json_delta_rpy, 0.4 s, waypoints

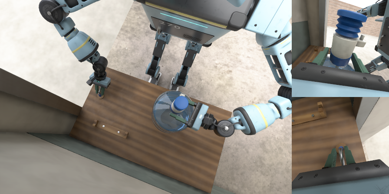R 417 -351 47, 55 -1 -83, 0 -100 2, 26. L 406 95 321, -13 -98 -14, -99 13 -1, 72. Base. Camera 578 15 1053, -22 -8 -97, -34 94 0

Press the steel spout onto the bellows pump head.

{"right": {"position": {"x": 0.0, "y": 0.1, "z": 0.2}, "grip": 0.00}}
